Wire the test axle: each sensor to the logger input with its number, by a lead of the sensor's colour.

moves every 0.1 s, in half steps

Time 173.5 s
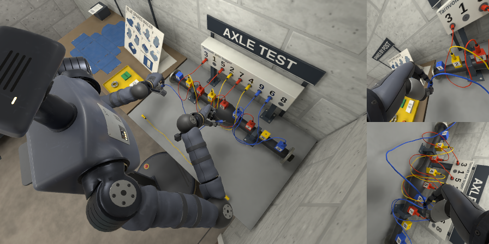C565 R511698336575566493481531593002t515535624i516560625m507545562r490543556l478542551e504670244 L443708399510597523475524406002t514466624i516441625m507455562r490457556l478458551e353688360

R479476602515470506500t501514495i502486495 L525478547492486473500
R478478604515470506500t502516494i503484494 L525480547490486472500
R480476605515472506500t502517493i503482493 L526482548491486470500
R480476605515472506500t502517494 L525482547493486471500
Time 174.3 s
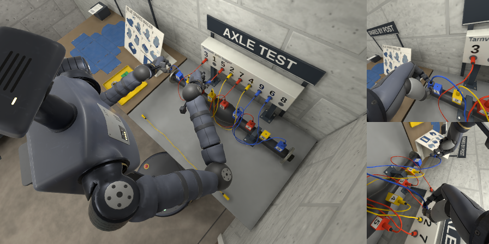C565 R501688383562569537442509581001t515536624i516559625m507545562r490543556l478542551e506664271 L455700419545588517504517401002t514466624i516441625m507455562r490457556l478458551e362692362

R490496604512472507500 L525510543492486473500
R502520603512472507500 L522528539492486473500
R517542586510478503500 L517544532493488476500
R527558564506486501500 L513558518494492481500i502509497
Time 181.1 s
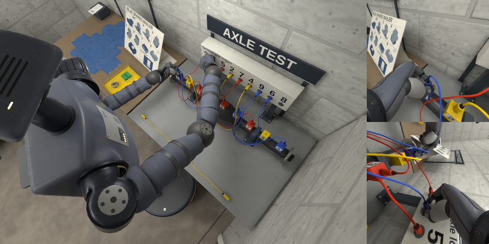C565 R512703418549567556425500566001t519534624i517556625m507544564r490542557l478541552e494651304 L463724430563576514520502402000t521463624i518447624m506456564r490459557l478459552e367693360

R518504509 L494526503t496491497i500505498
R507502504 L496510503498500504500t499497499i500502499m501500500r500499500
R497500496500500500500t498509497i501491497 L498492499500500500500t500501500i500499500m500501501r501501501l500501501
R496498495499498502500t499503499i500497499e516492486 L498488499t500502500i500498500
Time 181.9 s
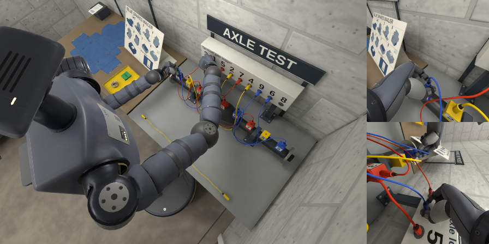C565 R511703418548567556424500565006t519530625i517558625m507545563r490542556l478542551e497650301 L462723430563577515520503402005t521469625i517441624m506456565r491460558l478459553e366693359

Rt498495500i499507500m500500502r500500503l500498504 Li498494501m500500503r499499505l501501506
Rt497497500m500499507r500499504l500499503 Lt497501500m500500502r500501503
Rt497500500i499504500m500500505r500498507l501498506 Li499498501m500500502r500501503
Rt498501500m500500503l500500503 Lt499500500m500500502r500500502l500500502
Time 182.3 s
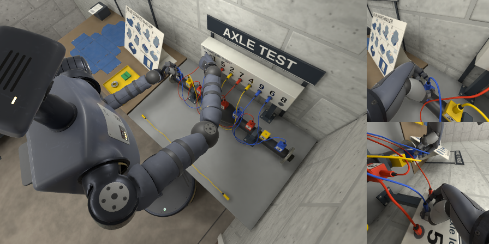C565 R512703418548568556424500565013t517526625i516565625m507544569r490541561l478540555e497650301 L462723430563577514520502402011t516472625i515435625m506457569r490460563l479461558e366693359

Rm500500502r500499504l500500503 Lt499500500m500500502r500500502
Rt499501500i499500500l500500502 Lm500500502r500500502
R500498500m500500502r500500502 Lm500500502
R493486492m500500502l501499502 Lm500500502
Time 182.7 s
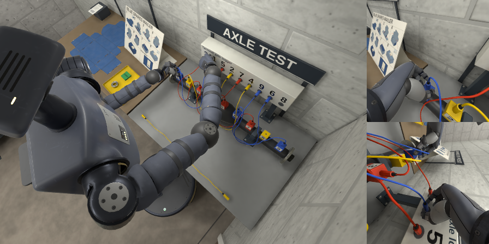C565 R512702418548568556425500566012t515528625i515566626m507544571r490540565l478540558e497650301 L462723430563577514520502402012t515472625i515434626m506457571r490460566l479461560e366693359

R485470481501502498500 L498498499m500500502
R475452471500504500500m499500502 L493486496m500500502
R466440461500506500500m499500502 L485470494
R460436447499510502500 L483450493502502505500
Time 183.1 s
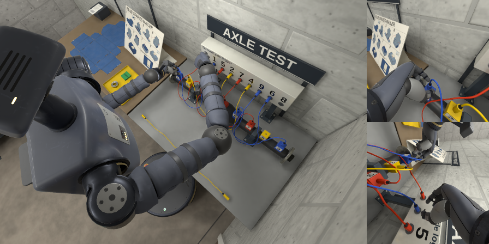C565 R506692411551567554427501568012t515528625i515566626m506544573r490540566l479539559e506644294 L460719429562577515520503402012t515472625i515434626m506457573r490460566l479461560e365693359

R464440431499514502500 L484436492502504508500e481492526
R477462415500522500500m500500501 L484430487503508515500
R491490402500528500500 L484436483505510521500
R499512395500530500500 L482454479506512526500
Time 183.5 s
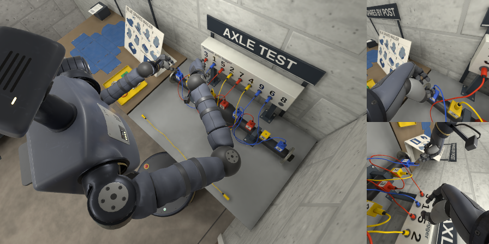C565 R502685392559567545439500579012t515528625i515566626m506543574r490540566l479539560e512649279 L457705426553583514513508401012t515472625i515434626m506457574r490460566l479461560e362691365

R505522394500530500500 L477476474505512530500
R504528395500530500500 L476492473504512531500
R503530397499530502500 L476502473504514531500
R505530398499532502500 L476508473504514531500e489488524
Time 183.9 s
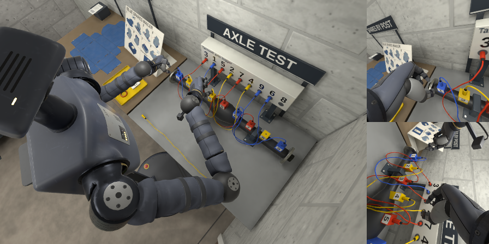C565 R503691369567567532457499590012t515528625i515566626m506543574r490540566l479539560e510661261 L451704421534593512501513401012t515472625i515434626m506457574r490460566l479461560e360689370

R506530396498532499500 L477510472504512531500e492488523
R506530396498530499500 L477512472505512532500
R506530396498530499500 L477512472505512532500
R506530396497530501500 L476512473504512531500
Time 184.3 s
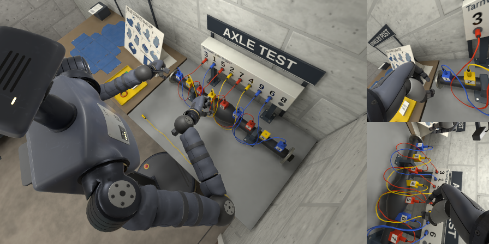C565 R505696347572567516478500598012t515528625i515566626m506543574r490540566l479539560e505668244 L445707415513598514489515402012t515472625i515434626m506457574r490460566l479461560e359687374

R505530398499530502500 L476514473504512531500
R506534399500530500500 L477514472504512531500
R510540401498530499500 L477514472505512530500
R512546405498530499500e469502431 L475516471505512530500
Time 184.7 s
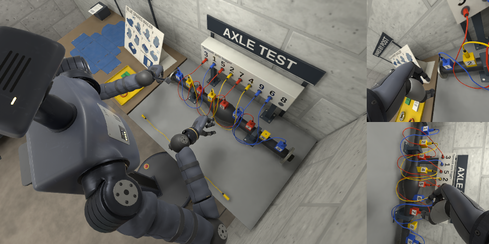C565 R506704325574567500500500600012t515528625i515566626m506543574r490540566l479539560e498672227 L439710409492598517477515404012t515472625i515434626m506457574r490460566l479461560e359686377

R512548406498530499500e471498435 L473520470504514531500
R512552409498530499500 L472522467504514531500
R514554410498530499500 L471524466506514531500
R515554408500530500500 L466526461507516529500e485500481
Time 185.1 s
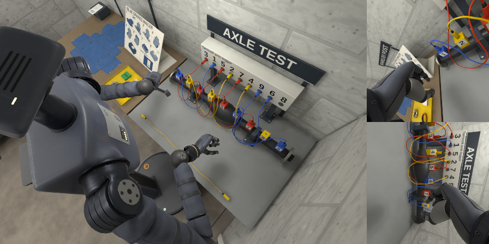C565 R509715304572567484522500598012t515528625i515566626m506543574r490540566l479539560e491671213 L432714402472593523464512407012t515472625i515434626m506457574r490460566l479461560e358685377

R515554408500530500500 L463530460505518528500e477504454
R515554408500530500500 L460536456506518526500e466504436
R515552408498530499500 L456542451509520525500e460496435
R515552408498530499500 L453548448510522524500e454484455
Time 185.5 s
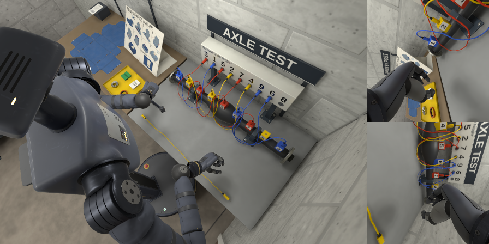C565 R512726284567567468542500591012t515528625i515566626m506543574r490540566l479539560e485669203 L422722392458585533449508414012t515472625i515434626m506457574r490460566l479461560e351685366

R516554411500530500500 L450552446509524521500
R516554411500528500500 L449554448509524521500
R514554414500528500500e489490478 L447554447509524521500
R513554425500524500500 L449554448509524521500
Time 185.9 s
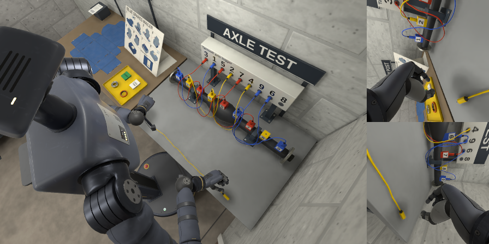C565 R515738265559567455560500580012t515528625i515566626m506543574r490540566l479539560e481666197 L411733381453575547434505425012t515472625i515434626m506457574r490460566l479461560e342681362

R511554440500518500500 L450556449508522520500
R507548465500512500500 L457556457507518517500
R501540485 L468554467505514512500
R499524497 L483546482502508508500
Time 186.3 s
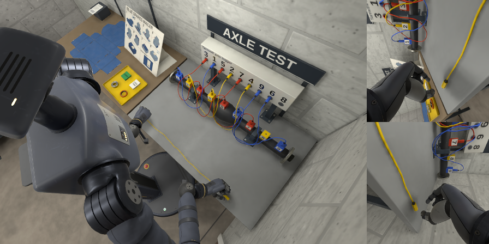C565 R516747258556567451566500575012t515528625i515566626m506543574r490540566l479539560e479667197 L403744373452567556425501434012t515472625i515434626m506457574r490460566l479461560e339679359

L492538494
L498522499
hold
hold
hold
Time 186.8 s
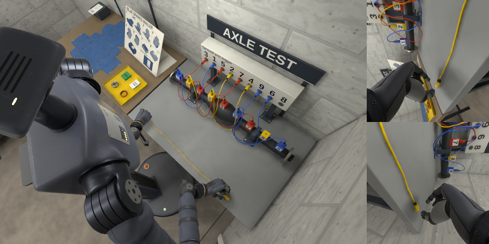C565 R516747258556567451566500575012t515528625i515566626m506543574r490540566l479539560e479668197 L403748373451567556424500434012t515472625i515434626m506457574r490460566l479461560e340680358

R501518498497500501500t500502499i500497499 L500518504500502500500t500497499i500504499
R502538496t500509498i501491498m500500499r500500499l500500499 L500534509498504499500t500491498i501510498m500500499r500500499l500500499e510504512
R499544497t500502500i500498500m500501500r499500500l500501500 L501538507t500498499i500503499m500499501r499500500l500501500e513506509
R498536499t500507498i501494498m500500499r500500499l500500499 L501534503t500493498i501507498m500500499r500500498l500500499
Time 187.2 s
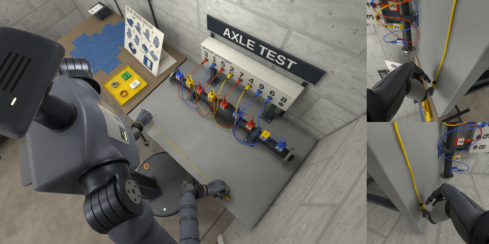C565 R517754258556566451566501575004t515533623i516561624m506544574r490540565l479539559e478670200 L403754374452567557423500436003t515467623i516441624m506457573r490460566l478461559e342681359

R498520499t500499501i500501501m500500501r500500501l500500501 L500520500t500501501i500498501m500500501r500500501l501500500
Rt500503499i500496499m500499500r500501500l500499500 L500506500t500498500i500503500r500499500
R498506499t502510497i502490497m500500497r500501498l500500498 L500506500500502500500t502491497i502509497m500500497r500499498l500500498
Rt502517494i503483494m500500497r500500497l501500497 Lt502484494i503516494r500500497l500500497
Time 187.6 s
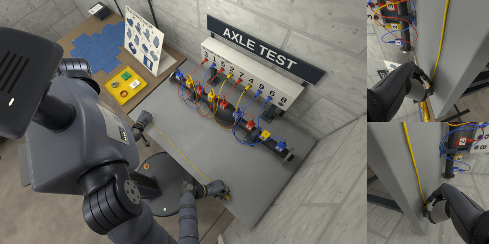C565 R517755258557566451566500575002t515535623i516560624m506543573r490541565l479539559e477672201 L403755374453567558423501436002t515467623i516441625m507457573r490459565l479461559e343682359

Rt502515495m500500497r500500497 Lr500500497
Rt502515495m500500497r500500497l501501497 Lt503484495i503516494m500500497r500500497l501499498
Rt502516495i503484494m500500497r500500497 L499504497497500501500m500500497r500500497l501499498
Rm500500497r500500497l500500498 Lm500500497r500500497l501499498
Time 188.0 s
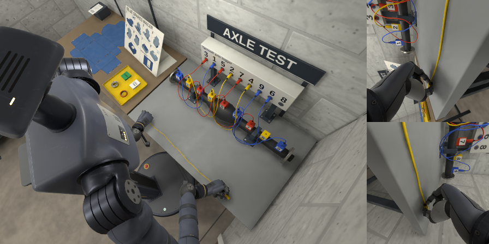C565 R517755258557566451566500575001t515536623i516559624m506544569r490541561l479540555e478672201 L403755375453567558423501436001t515466623i516442624m507456569r490459561l479460555e343682359

Ri503483494m500500497r500500497l500500498 Lm500500497r500500497l500500498
R498498499 L498496499
R499484497m500500497r500501498l500501498 L498478499m500500497r500499497l500500498
R503464499502502501500 L504452500
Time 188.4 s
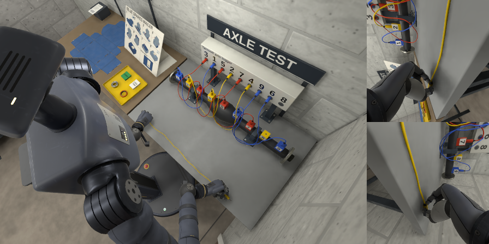C565 R516754258556567451566501575001t515535623i516559625m506544566r490541558l479540553e478671200 L403754374453567557423500436001t515466623i517442624m507456565r490459558l479460553e342681359

R504446505t502510497i502489496m500501497r499501498 L513430500499504502500t501490497i501510496m500499498l500499498
R510436512507504504500t502505499i501494498l500501499 L527420501497508505500t501495499i500505499m500499498r499499499
R521430525515508506500r500501499e524468485 L548418503498514508500l500499499e510504519
R530434532521512507500t501506498l500501499 L569420507498518512500r500498499e527518521
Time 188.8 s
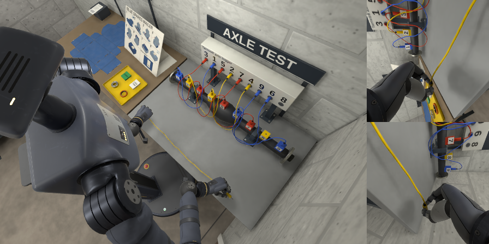C565 R518742260553571453568498573003t516534624i516559625m506545563r490542556l478541551e481665196 L409738375454567559419497441003t515467624i516442625m507455563r490458556l478459551e341679362

R535444537525512509500t501508498i501493498r500502499 L580426507497522514500t501492498i501508498
R536452539528512508500 L586432505495524513500
R533458536528514508500 L584434504495526513500
R533462536528514508500 L583434506494526515500t501490497i502510496e564536496
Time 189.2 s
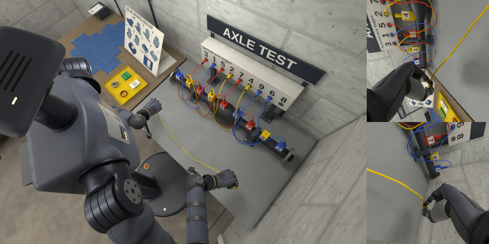C565 R525731269544582463575489565003t516534624i516559625m506545563r490543556l478542551e484662196 L426723376458564564411486456003t515466624i516442625m507455563r490457556l478458551e351686365

R533464536527512510500 L583434506494524515500t501491498i502509497e568538475
R532464538527512510500 L586434505495524513500t501489497i502510496e573538457
R533464536528512508500 L588436502496526512500t501487496i501512496e585534468
R533464536528514508500 L590442498497526510500t502485495i502514495
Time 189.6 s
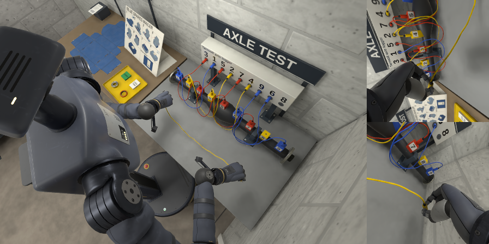C565 R532724277535591477582482554003t516534624i516559625m506545563r490544556l478542551e487661197 L445709377464563569407476473002t515466624i516442625m507455563r490457556l478458551e367694358

R533464536528514508500 L592448490497526505500t502487496i502512496e604520513
R534464539527512510500 L594460480496526500500t501489497i502510497e598512516
R535464537527512510500 L597470472495526493500t501492497i501508497
R534466539528512508500 L596478465495524488500t501490497i501511496
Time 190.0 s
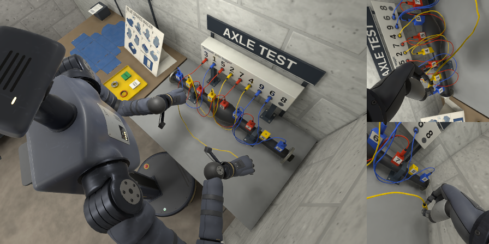C565 R539716285527596492588478542003t516534624i516559625m506545563r490544556l478542551e490661200 L466700374477565573404475492002t515466624i516442625m507455563r490457556l478458551e388697360

R532468538528514508500 L594482460496524486500t501488496i501513495
R534468539528514508500 L594484460496526486500t501485495i502514494
R536470539528512508500e517504523 L596486461494526486500t502483494i503516493
R536474542527512510500 L596488461495526484500t502481493i503517493e561490517
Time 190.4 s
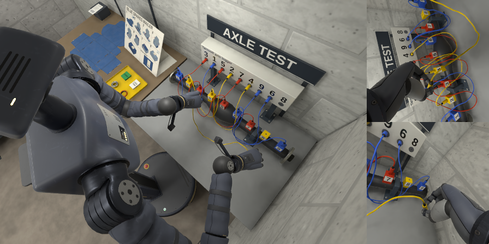C565 R546710294521597510593477529003t516534624i516559625m506545563r490544556l478542551e493662204 L487696365496568573402484510002t515466624i516443625m507455563r490457556l478458551e402696358

R537476540527514510500 L595486462495526484500e567482545
R536478542528514508500 L595486462494524486500e570474556
R535480541526512507500 L594488464494524486500e567470545
R535480541528512508500 L595488462494526486500e556474523
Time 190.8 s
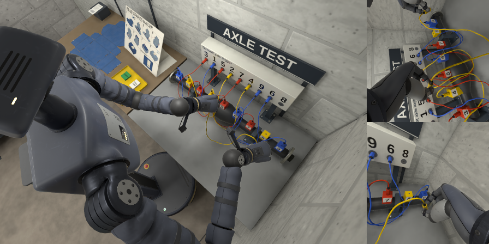C565 R554705304517595526597479515003t516534624i516559625m506545563r490544556l478542551e496665210 L508693357516570570404495528002t515466624i516443625m507455563r490457556l478458551e417691367

R536480542528514508500 L595488462494526486500e549480506
R535482541527514510500 L596486461495526484500
R535482541527512510500 L595488462493526483500
R535488541528512508500 L597488463492526485500
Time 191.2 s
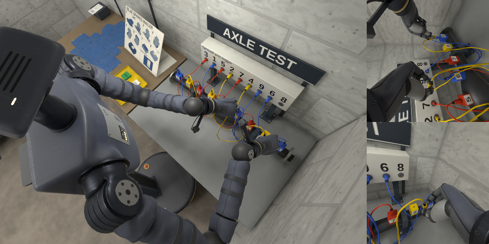C565 R561701313514589544599484502003t516534624i516559625m506545563r490544556l478542551e497668218 L530690348536569562411506545002t515466624i516443625m507455563r490457556l478458551e428687367

R535498541526514507500 L597488463494526486500
R532514538526514507500 L597490468494526486500
R529532534526512507500 L597494475494526486500e557452524
R521548525521510507500t501509497i501492497 L592502493495526488500e554448535
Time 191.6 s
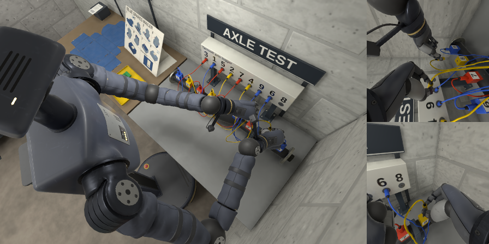C565 R568704322514580559599491490003t516534624i516559625m506545563r490544556l478542551e496674227 L551688341554567551422516560001t515466624i516443625m507455563r490457556l478458551e440679368

R512556516515508506500t501511497i501490497 L582512517496524491500e540454535
R504552509510506503500t501509497i501492497 L561520530497520494500e527464530
R503540504506504501500t501508498i501493498 L539518532498514495500
R500526500 L520514526499508497500
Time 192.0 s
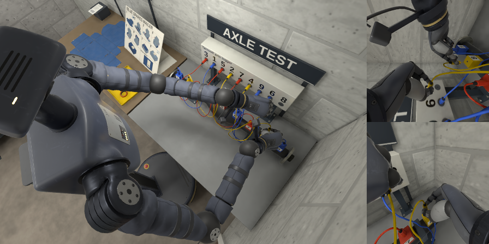C565 R570714325514575565599495485002t515535624i516559625m506545563r490544556l478542551e493678231 L566691345563565542432521571001t515466624i516443625m507455563r490457556l478458551e447671374

R498512499 Lt503485495i503514495
L501500503t502491497i501509497
L500500500t502493498i501507498
hold
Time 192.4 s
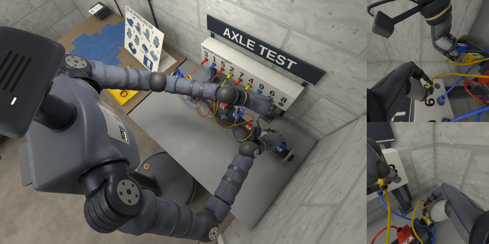C565 R570716325514575565599495485002t515535624i516559625m506545563r490544556l478542551e492679232 L567692346564565541433521571002t515466624i516442625m507455563r490457556l478458551e447670375

hold
Lt501492498
hold
R499500497502500501500
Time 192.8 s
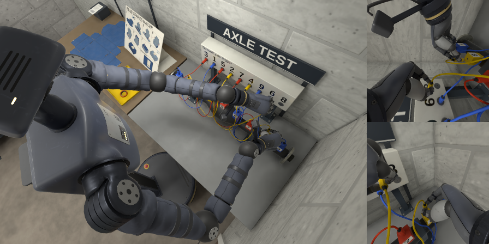C565 R570716325514575565599495485002t515535624i516559625m506545563r490544556l478542551e492679232 L567692346564565541433521571003t516466624i516442625m507455563r490457556l478458551e447670375

R498500495503500504500
R498502492
R497504496501500503500
R498508499
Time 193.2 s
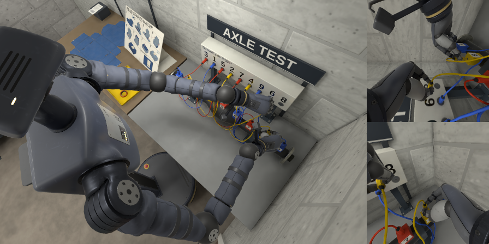C565 R570716324512574566599497485002t515535624i516559625m506545563r490544556l478542551e492678231 L567692346564565541433521571003t516466624i516442625m507455563r490457556l478458551e447670375

R499508502
R500508500
R500506500
R500504500
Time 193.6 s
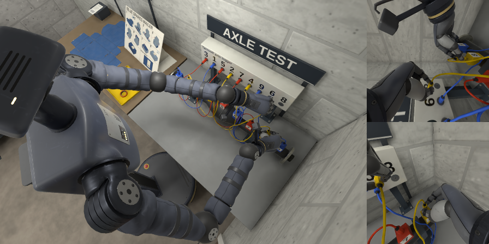C565 R570718324512574566599497485002t516535624i516559625m506545563r490544556l478542551e492679231 L567692346564565541433521571003t516466624i516442625m507455563r490457556l478458551e447670375

hold
hold
R498506499t500509497i501491497
R498512499497500501500i501490497
R498516499t500510497i501489497
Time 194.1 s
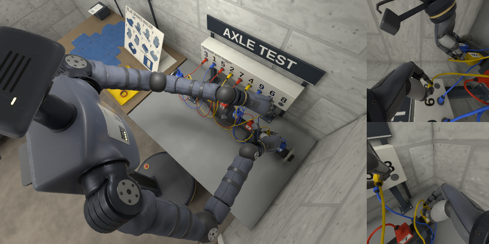C565 R570719324512575565599497485002t516535624i516559625m506545563r490544556l478542551e492679231 L567692346564565541433521571003t516466624i516442625m507455563r490457556l478458551e447670375

R498516499499500502500t501513496i502487496
R498512499t501515495i503485495
Rt501518494i503483493
Rt501520493i503481492
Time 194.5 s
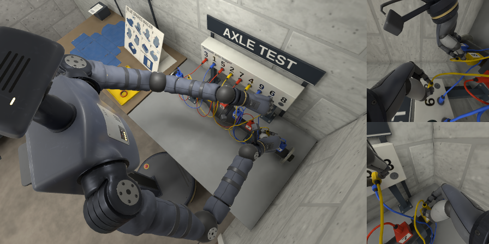C565 R570719324512575566599497485001t516535624i517558625m506545563r490544556l478542551e491679232 L566692346564565541433521571003t516466624i516442625m507455563r490457556l478458551e447670375

Rt502522492i503479491
hold
R500502500t501515494i502485494m500500502r500499502l500499501
R500496500500500500500t500504498i500496498m500499507r500498505l501499503
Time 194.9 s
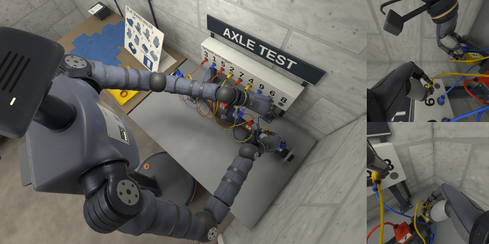C565 R570719324512575565599497485001t516535624i516558625m506545563r490543556l478542551e491679231 L567692346564565541433521571003t516466624i516442625m507455563r490457556l478458551e447670375

R502490501501500498500t499496500i499504500r500496507l501498507
R503484504502500496500t500495500i499505500m500499508r500498507l500499505
R502480505t500495501i499505501
R500482504499500497500i499503501m500500504r500501503l500500502e508494498
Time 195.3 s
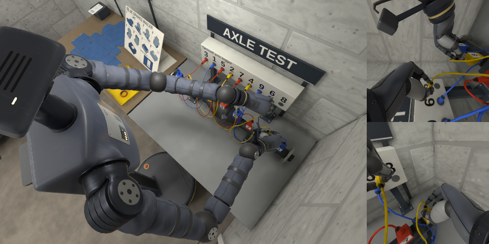C565 R570717324513574566599496485008t515530624i515563625m507543572r490540564l478540557e491679231 L567692346564565541433521571003t516466624i516442625m507455563r490457556l478458551e447670375

Rt500499500i500501500r500500502
Rt500501500i500499500
Rl500500501
R499498502
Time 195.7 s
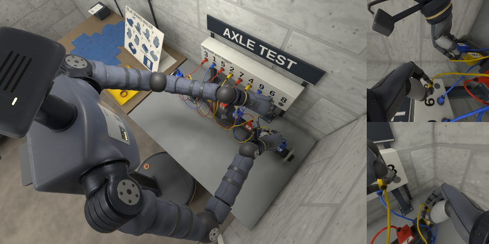C565 R570716324514574565599495485009t515529625i515564626m507543574r490540566l478540559e492678231 L567692346564565541433521571003t516466624i516442625m507455563r490457556l478458551e447670375

hold
Rt500505500i500495500l501499501
R502498501501498498500t500506500i501494500
R504496502t500506500i501493500
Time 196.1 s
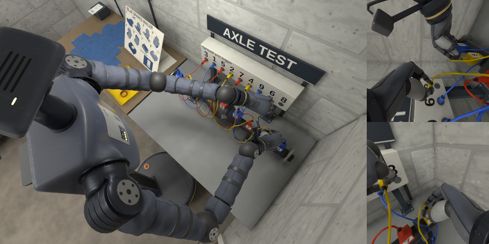C565 R570715325514574566599495485003t515533625i516560626m507543574r490540566l479539560e492678231 L567692346564565541433521571003t516466624i516442625m507455563r490457556l478458551e447670375

Rt500506500i501493500
R500502500t500506500i501494500
R498510499t500506499i501494499
R499516497499500502500t500504498
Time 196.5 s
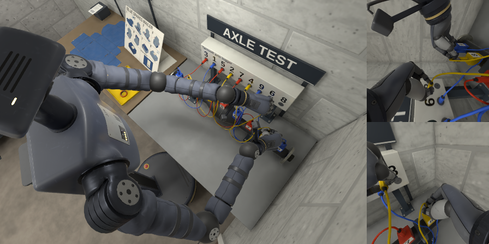C565 R571715325514574566599494486000t516538625i517555627m507543574r490540566l479539560e492678231 L567692346564565541433521571003t516466624i516442625m507455563r490457556l478458551e447670375

R498524495498500504500t500510497i501489497m500500498r500500498l500501498
R498534495495502504500t500514496i502485495m500500497r500500497l500500497
R496540495t499514496i502485495m500500497r500500497l501500497
R497544494495500504500i502486495m500500497r500500497l501500497
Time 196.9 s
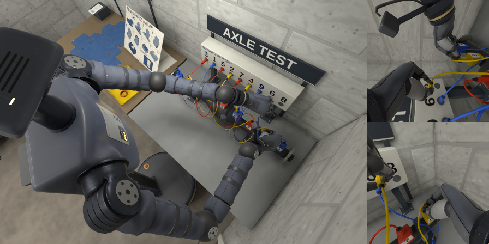C565 R570717325514574566599495485000t518539625i517552626m507543571r490540564l479539557e492679232 L566691346564565541433521571003t516466624i516442625m507455563r490457556l478458551e447670375

R496552491492500507500m500500497r500500497
R494562490m500500497r500500497l500500498
R490574488491502509500t497514495m500500497r500500497l500500498
R489582487490502510500
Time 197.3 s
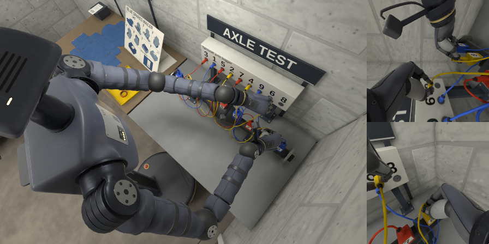C565 R571718326514574566599495485000t520540625i517550625m507543568r490540560l479539554e492679233 L566691346565564541433521571003t516466624i516442625m507455563r490457556l478458551e447670375

Ri502488495m500500497r500501497l500501498
R491574484
R490548476
R490534476m500501498r499501499l500501499 L500496491
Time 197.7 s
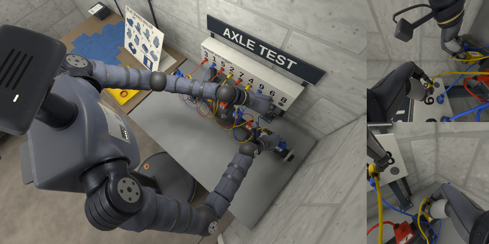C565 R570724326511576564599497486000t524543624i517553626m507543565r491540557l479540552e492680235 L567692347564565541433521571003t516466624i516442625m507455563r490457556l478458551e447670375

hold
hold
R493522483496502503500m500501499r500502499l500501499
R497512489499500502500t493510497r500501499
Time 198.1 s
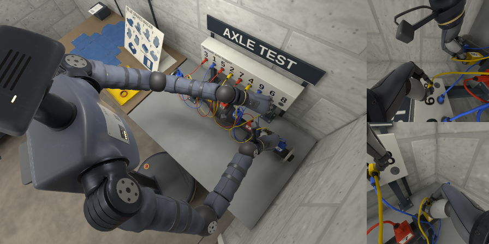C565 R570724327512576564599497486000t523543624i517553626m507545563r490542556l478541551e492680235 L566692347564565541433521571003t516466624i516442625m507455563r490457556l478458551e447670375

R497500496t493504498i501491497m500500502r500500501l500500501 L502500496
R500490500502500501500t493493500i500503499m500499506r500499504l501498503e506492497
R500490500503500499500t493486500i499511499m500498509r500498508l501497508
R499492497t495486500i499513499m500499509r500499507
